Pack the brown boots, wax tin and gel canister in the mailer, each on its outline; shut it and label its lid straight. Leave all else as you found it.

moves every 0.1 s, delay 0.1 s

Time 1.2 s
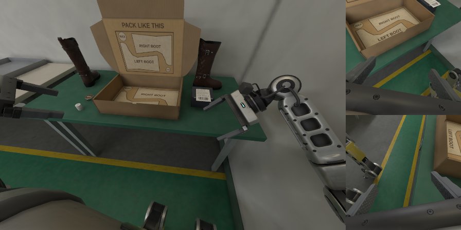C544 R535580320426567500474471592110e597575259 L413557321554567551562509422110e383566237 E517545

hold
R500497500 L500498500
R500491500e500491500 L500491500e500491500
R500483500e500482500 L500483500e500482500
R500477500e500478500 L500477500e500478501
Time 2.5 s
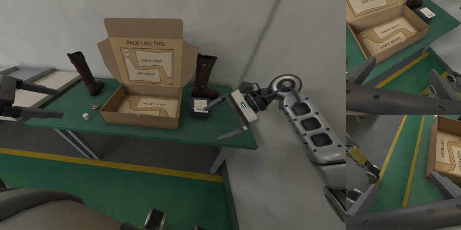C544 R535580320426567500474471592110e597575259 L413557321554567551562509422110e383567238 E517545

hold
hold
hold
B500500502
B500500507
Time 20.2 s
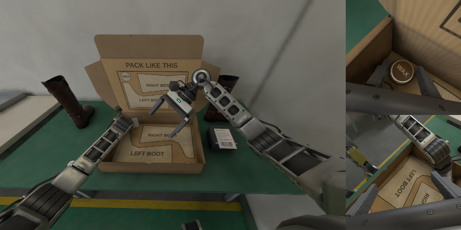C542 R489580326432566468437471572110e575577300 L436623369477571567595500533056e422588265 E488542

R518487508497520503500 L497451491501504501500
R519486509497522503500 L493451480501507503500
R519486509497522503500 L487458468499509503497
R520486509497522503500 L480470458496507501500
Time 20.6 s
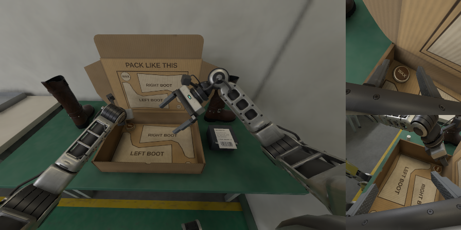C542 R497574329423562487464473589110e586578293 L434602362481569570597503525056e412585261 E488542

R520486509497521503500 L475483452493504500500e468497472
R520486510497521503500 L470493450491502499500e470497468
R520486510496521504500 L466502450489499498500e471495466
R521487509496521504500e515500486 L463508450487496497500e473493466
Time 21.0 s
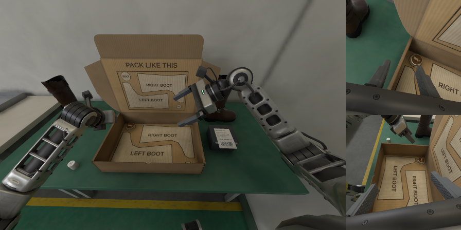C542 R505569333419559508492476597110e593577289 L424595344484575564598504519053e401584251 E488542

R522487509497522503500 L462513451486492496500e477492466
R522486509497522503500 L461516452485489494500e480491468
R523485510497523503500 L460518453483487493500e482490469
R525485511496524503500 L459520454483486492500e485490471
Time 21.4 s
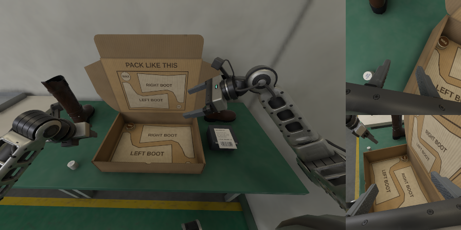C542 R514562337423555531525481595110e600576283 L408600323484587547596503528053e390580236 E488542

R528484511495526504500 L463521462486486493500e490492475
R530483511495528504500 L472523474490488494500
R531483511496529504500 L483518486494492496500
R531483511496529504500 L493509494
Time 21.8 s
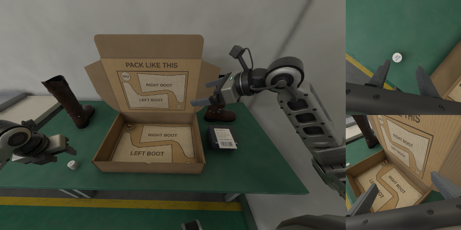C542 R528554342440554559565490575110e606572280 L392610306488596524588500547053e386577224 E488542

R530484510496527504500
R526486508496523504500e498492510
R520489506497518503500
R514493504498513502500
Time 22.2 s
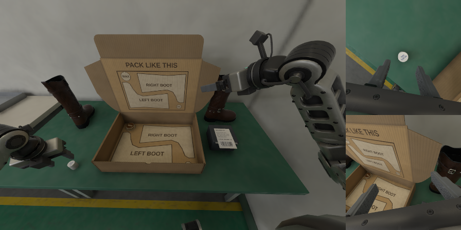C542 R540548346462555574589499546110e606568283 L391611305488597523588500548053e386577224 E488542

R508496502499507500500
R503498501499503500500
hold
R500500500500500500500
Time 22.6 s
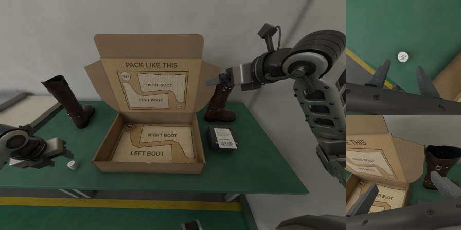C542 R543546347469556577593500537110e606567284 L391611305488597523588500548053e386577224 E488542

hold
hold
hold
L500501500
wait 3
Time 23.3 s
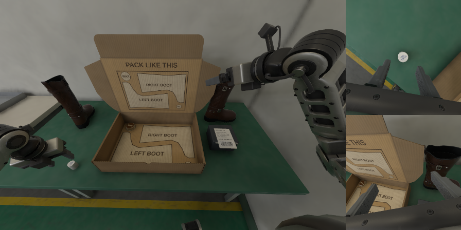C542 R543546347469556577593500537110e606567284 L391611305488597523588500548053e386577224 E488542

L498512502
L496524505
L496529506499499500500
L497527506
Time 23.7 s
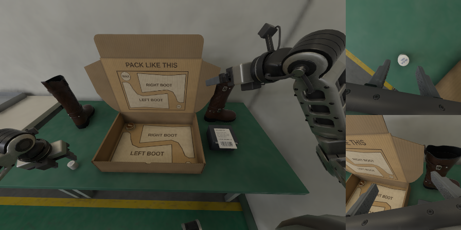C542 R543546347469556577593500537110e606567284 L390619307487597522587500549053e387579224 E488542

L497523505
L497517504
L499509502
hold
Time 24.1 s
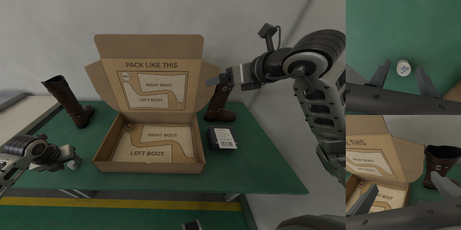C542 R543546347469556577593500537110e606567284 L389627309487597522587500549053e389581225 E488542

L500500500
L500500500500500500470
hold
hold
hold
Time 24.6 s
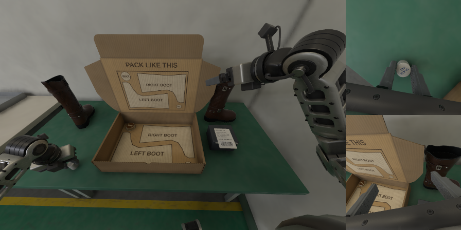C542 R543546347469556577593500537110e606567284 L389627309487597522587500549027e389581225 E488542

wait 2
L500489500501501500500
L502476500501502499500e497496501
L510465501502505497500
L521459502503509495500
